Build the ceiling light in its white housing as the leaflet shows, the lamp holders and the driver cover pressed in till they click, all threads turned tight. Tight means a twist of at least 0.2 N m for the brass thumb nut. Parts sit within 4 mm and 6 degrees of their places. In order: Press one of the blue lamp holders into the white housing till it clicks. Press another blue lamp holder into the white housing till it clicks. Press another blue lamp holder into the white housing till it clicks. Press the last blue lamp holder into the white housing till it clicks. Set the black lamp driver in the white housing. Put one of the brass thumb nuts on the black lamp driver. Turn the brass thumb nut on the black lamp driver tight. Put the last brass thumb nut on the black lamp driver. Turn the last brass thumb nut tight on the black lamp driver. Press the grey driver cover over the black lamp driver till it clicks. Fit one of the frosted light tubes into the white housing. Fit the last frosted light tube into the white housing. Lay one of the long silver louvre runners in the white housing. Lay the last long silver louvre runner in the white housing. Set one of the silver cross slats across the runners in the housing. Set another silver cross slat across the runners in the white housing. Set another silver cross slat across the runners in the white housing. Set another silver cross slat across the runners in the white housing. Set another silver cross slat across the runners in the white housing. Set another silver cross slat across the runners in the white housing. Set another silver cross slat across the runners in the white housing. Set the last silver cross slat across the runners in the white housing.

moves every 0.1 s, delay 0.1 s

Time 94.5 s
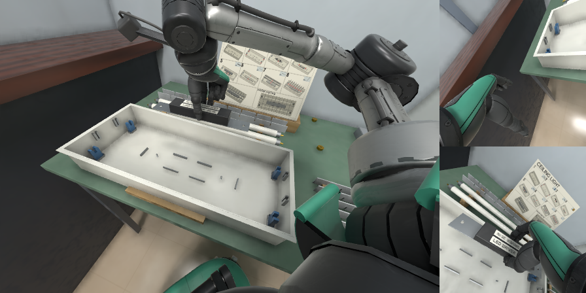C546 R491557330500600500528500596034t515522624i524571625m507571625r490543556l478542551e566519322 L389572271500600500552500415096t515512623i521394624m504394625r487393622l472396602e399580187 E468537

R483544482500502500500e479487500
R488546485500502500500e479487500
R491544490e481491500
R495540494499501501500e487503503
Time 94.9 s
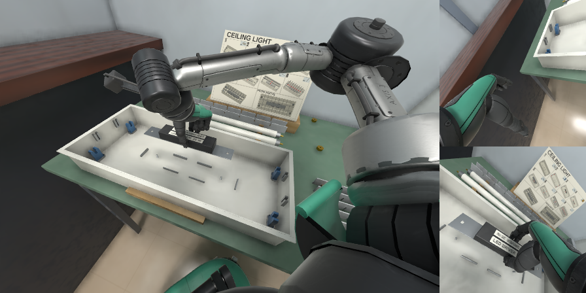C546 R484576324501600501530499595034t515522624i524571625m507571625r490543556l478542551e557514323 L389572271500600500552500415096t515512623i521394624m504394625r487393622l472396602e399581187 E468537

R498536497e490511503
R501533499
R501526500
R501518499
